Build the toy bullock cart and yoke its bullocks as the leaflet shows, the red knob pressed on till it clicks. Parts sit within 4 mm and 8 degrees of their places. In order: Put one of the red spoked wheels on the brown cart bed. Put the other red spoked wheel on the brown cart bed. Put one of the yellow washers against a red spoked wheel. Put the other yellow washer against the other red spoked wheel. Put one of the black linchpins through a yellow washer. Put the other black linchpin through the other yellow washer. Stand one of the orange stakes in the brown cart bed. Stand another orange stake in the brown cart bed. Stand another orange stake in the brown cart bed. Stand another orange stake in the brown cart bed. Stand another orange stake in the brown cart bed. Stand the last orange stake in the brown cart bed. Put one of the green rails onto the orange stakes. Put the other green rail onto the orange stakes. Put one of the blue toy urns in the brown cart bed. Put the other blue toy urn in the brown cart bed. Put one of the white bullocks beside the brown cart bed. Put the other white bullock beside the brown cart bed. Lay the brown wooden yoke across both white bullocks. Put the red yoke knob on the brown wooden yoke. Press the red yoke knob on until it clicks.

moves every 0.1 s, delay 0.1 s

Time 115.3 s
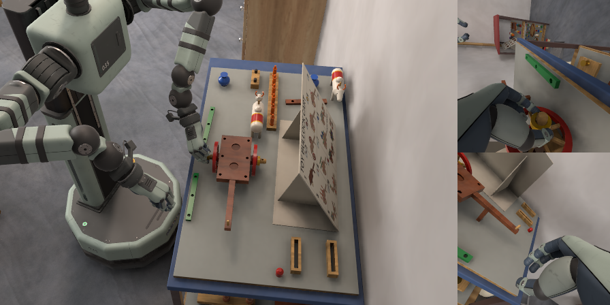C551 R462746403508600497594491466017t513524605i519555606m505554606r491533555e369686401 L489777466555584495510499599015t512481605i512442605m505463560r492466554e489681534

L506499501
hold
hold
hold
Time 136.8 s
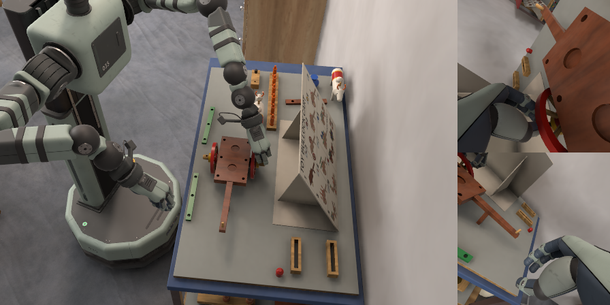C551 R462746403508600497594491467017t513524605i519555606m505554606r491533555e368686401 L529771458524597502474505596004t512468604i519455605m505449606r491465551e493686538

L499506502
L499506502
hold
hold
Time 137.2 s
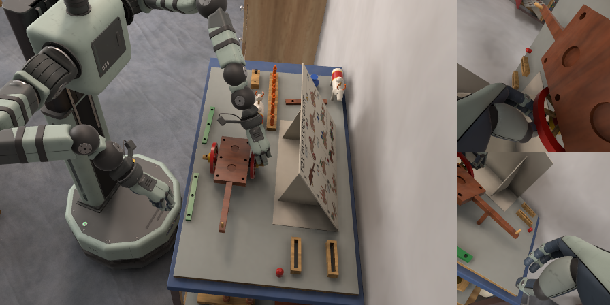C551 R462746403508600497594491467017t513524605i519555606m505554606r491533555e369686401 L529771458524597502474505596004t512469604i519455605m505449606r491465551e493687538

hold
L499500502
L499496502
L500496502
hold
L499497502499500499500
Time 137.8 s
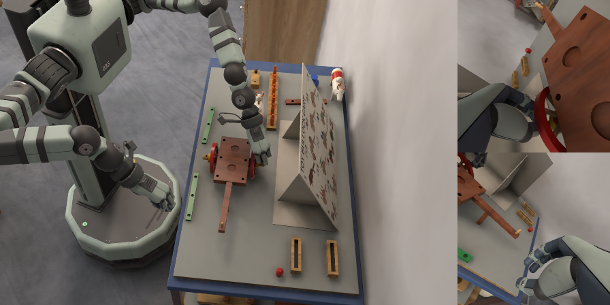C551 R462746403508600497594491466017t513524605i519555606m505554606r491533555e368686401 L529771458524597502474504596004t513469605i519455605m505449606r491465551e493686538

hold
hold
L499499500501500499500
L498499499502500499500
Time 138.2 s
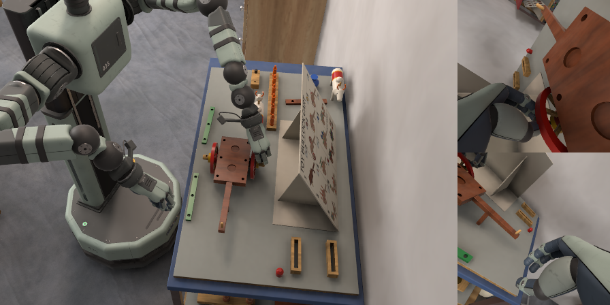C551 R462746403508600497594491466017t513524605i519555606m505554606r491533555e368686401 L529770458525597502474505596004t513468604i519455605m505449606r491465551e492685538

L497499498503500499500
L498499498503500499500
L498499499t499495499
hold
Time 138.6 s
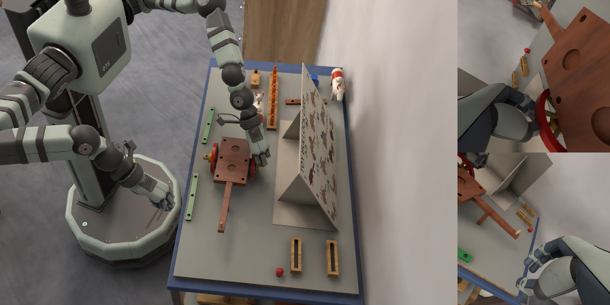C551 R462746403508600497594491467017t513524605i519555606m505554606r491533555e368686401 L529770457526596506474501597004t513468604i519455605m505449606r491465551e491685535

hold
L499500501500500502500
L499500501501500504500
L499500501501500505500
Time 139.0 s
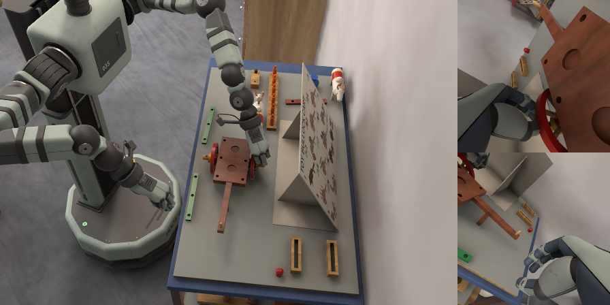C551 R462746403508600497594491467017t513524605i519555606m505554606r491533555e368686401 L528770457524597506474500597004t513468605i519455605m505449606r491465551e491685535

L499499501501500505500
L499499501501500506500
L499499501501500505500
L499499501501500505500
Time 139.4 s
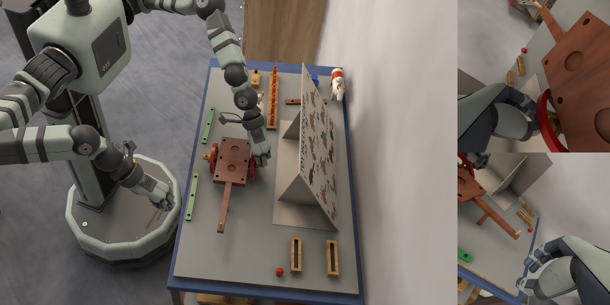C551 R462746403508600497594491466017t513524605i519555606m505554606r491533555e368686401 L528770457516598508474496597004t513468605i519455605m505449606r491465551e491686534

L499499501501500505500
L499499501500499505500
L499499501500499505500
L499499502501500505500
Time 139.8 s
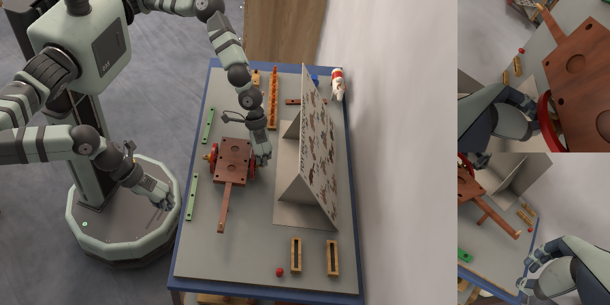C551 R462746403508600497594491467017t513524605i519555606m505554606r491533555e368686401 L528770457509599509474493596004t513468605i519455605m505449606r491465551e491688533

L499499501501500505500
L499499501501500505500
L499499501501500506500
L499499502501500506500
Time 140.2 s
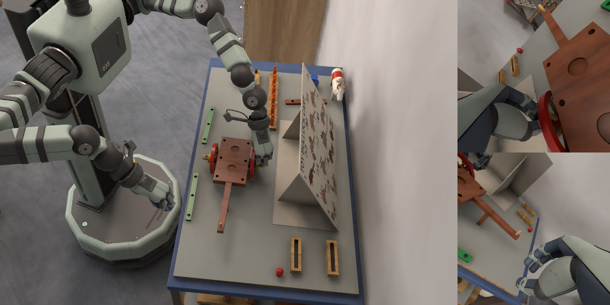C551 R462746403508600497594491467017t513524605i519555606m505554606r491533555e368686401 L528770457502599511475490596003t513468605i519455605m505449606r491465551e490690532

L499499502501500505500
L499499501501500504500
L499500501501500504500
hold
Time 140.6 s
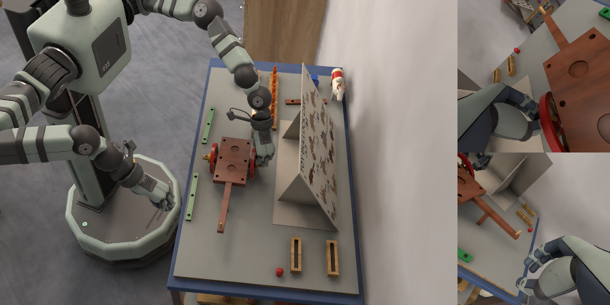C551 R462746403508600497594491467017t513524605i519555606m505554606r491533555e368686401 L528770457495599513476486596004t513468605i519455605m505449606r491465551e489692530

L499499502500500501500
hold
L499499502
hold
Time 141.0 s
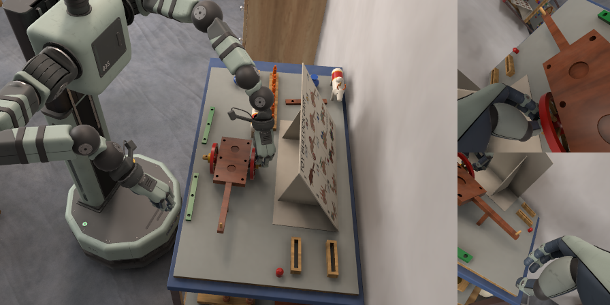C551 R462746403508600497594491467017t513524605i519555606m505554606r491533555e368686401 L527770457493599513476485596004t513468605i519455605m505449606r491465551e489692529

L499500502499500501500
L499501502499500502500
L499503502
L498504502
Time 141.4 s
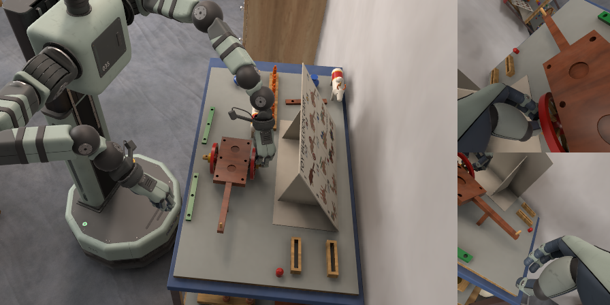C551 R462746403508600497594491467017t513524605i519555606m505554606r491533555e368686401 L528770457491599512476486596003t513468605i519455605m505449606r491465551e489693529

L498504502i500501500
L499503502t501498499
L499502502
hold
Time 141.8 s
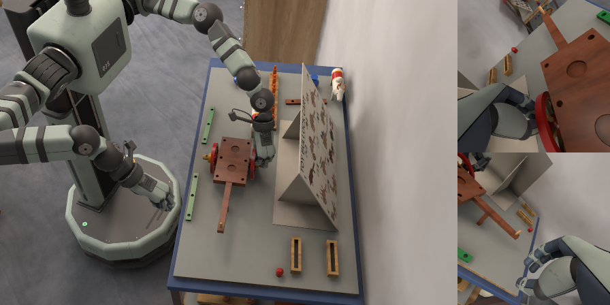C551 R462746403508600497594491466017t513524605i519555606m505554606r491533555e368686401 L527772457491599513476486596000t512464603i520456605m505453604r491465551e489694529

hold
L499496501
L499493501
L499493501
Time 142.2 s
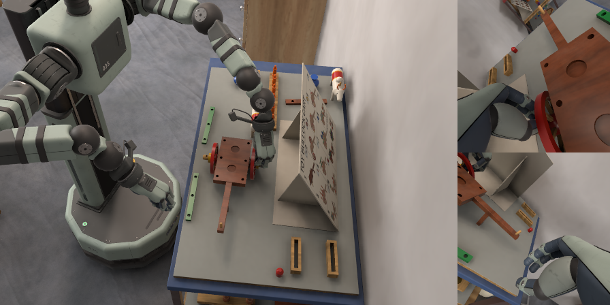C551 R462746403508600497594491467017t513524605i519555606m505554606r491533555e368686401 L527771457491599513476486596000t512464603i520456605m505453604r491465551e489693529

L499496502
hold
hold
L500499502502500500500
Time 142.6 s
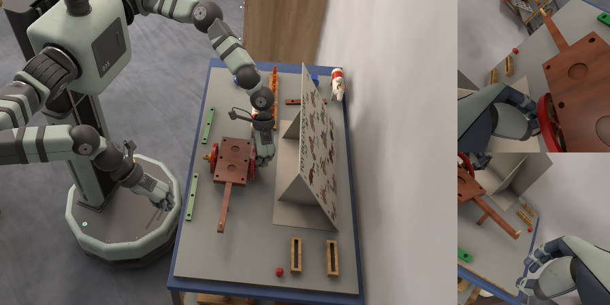C551 R462746403508600497594491467017t513524605i519555606m505554606r491533555e368686401 L527770457491599513476486596000t512464603i520456605m505453604r491465551e489693530

L499499501504500500500
L498500501505500500500
L498499501505500501500
L499499502505500501500
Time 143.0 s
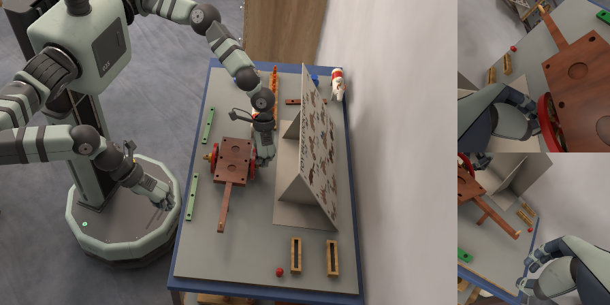C551 R462746403508600497594491467017t513524605i519555606m505554606r491533555e368686401 L527770457491598518476480595000t512464603i520456605m505453604r491465551e486694525

L499499502505500500500
L499500502505500500500
L499499501506500500500
L499499501506500501500
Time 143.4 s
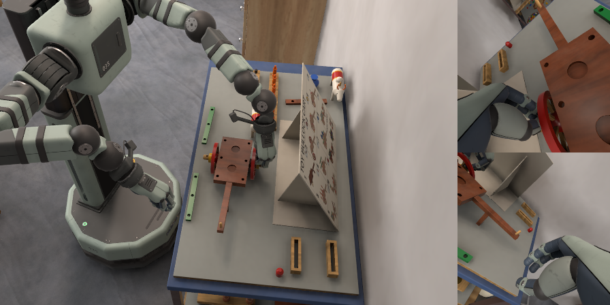C551 R462746403508600497594491466017t513524605i519555606m505554606r491533555e368686401 L528770457490596525476473593000t512464603i520456605m505453604r491465551e482698519

L498499501505500501500
L499499502504500500500
L498499502505500500500t500503501i500501500m501499501r501501504
L498498502504500500500t500499501i500503500m501503501e497526499
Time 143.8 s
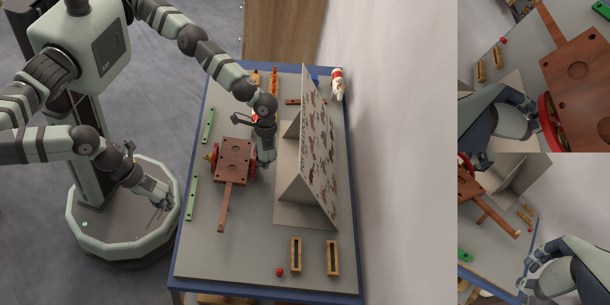C551 R462746403508600497594491466017t513524605i519555606m505554606r491533555e368686401 L528770457490594532476466591000t513464603i520456605m505453604r491465551e478707515

L495499503504501500500e500523503
Lm500505500e502511503
L496500504502500500500t501498499i500503499m500501499
L497499504t501496499i499504499m499502499r500500499
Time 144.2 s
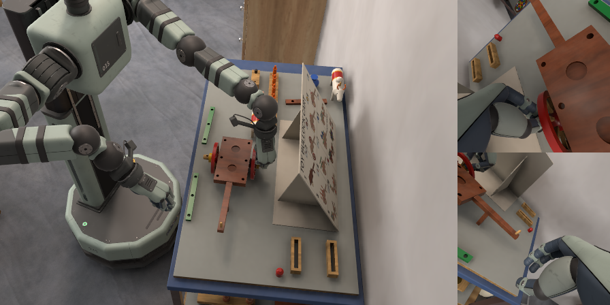C551 R462746403508600497594491467017t513524605i519555606m505554606r491533555e368686401 L527770457490592537477461589000t512465605i520457606m506456606r492466555e477712516

Lr500500498
hold
Lr500500498
Lr499500498
hold
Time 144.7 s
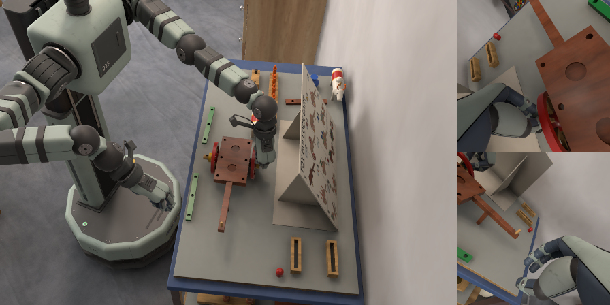C551 R462746403508600497594491466017t513524605i519555606m505554606r491533555e368686401 L527770457490592538477460589000t512464605i520458605m505456605r492466552e477711516

Lr500499498
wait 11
Lt501496498i500502499
hold
Lt501495498m500502499
